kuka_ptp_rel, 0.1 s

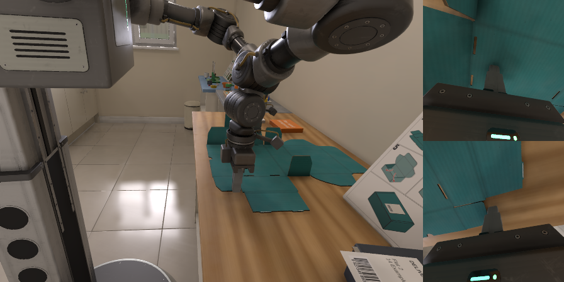R joints 85 9 -120 112 -62 -16 16, 388 -95 28, 1 0 -100, -10 -99 0, 0. L joints 84 19 -119 88 -59 -5 -26, 515 173 15, 0 0 -100, -10 -99 0, 0. Torso joints 787. Base. Camera 211 -578 366, 20 90 -39, 98 -19 5

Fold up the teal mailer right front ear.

L: GRIP(0.4)
